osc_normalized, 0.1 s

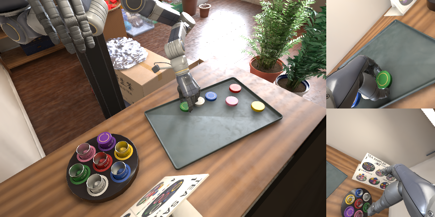R 532 -69 469, 0 0 -100, 100 0 0, 96, tips 15 -12 123, 21 106 124, 4 106 125, -13 107 122, -28 104 102. L 455 237 20, 3 -1 -100, -100 7 -3, 32, tips 15 -13 124, 15 -78 125, 6 -43 74, -10 -40 66, -22 -39 59. Base. Camera 934 -98 624, -62 29 -73, 49 87 -8

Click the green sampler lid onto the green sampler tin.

[0.000, 0.000, 0.000, 0.000, 0.000, 0.000, -1.00, 0.000, 0.000, 0.000, 0.000, 0.000, 0.000, 0.000, 0.000, 0.000, 0.000, 0.000, 0.000, 0.000, 0.000, 0.000, -0.002, -0.004, 0.008, 0.000, 0.000, 0.000, 0.67, 0.006, -0.044, -0.006, 0.006, 0.039, -0.006, 0.000, 0.000, -0.006, 0.000, 0.000, 0.000, 0.006, 0.006, -0.006, 0.000, 0.000, 0.000]
